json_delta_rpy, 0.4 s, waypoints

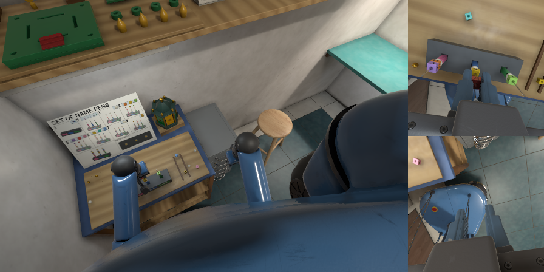R 312 -250 199, 10 0 -100, 0 -100 0, 28. L 411 158 158, 17 2 -99, 13 -99 0, 14. Base. Camera 92 -24 927, 47 -18 -87, -35 -94 0

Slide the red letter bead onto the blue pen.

{"left": {"position": {"x": -0.8, "y": -0.6, "z": -26.8}, "rotation": {"roll": 0.0, "pitch": -0.1, "yaw": 0.0}, "grip": 0.10}, "base": {"forward": -0.1, "left": 0.1, "turn_left": 0.0}}
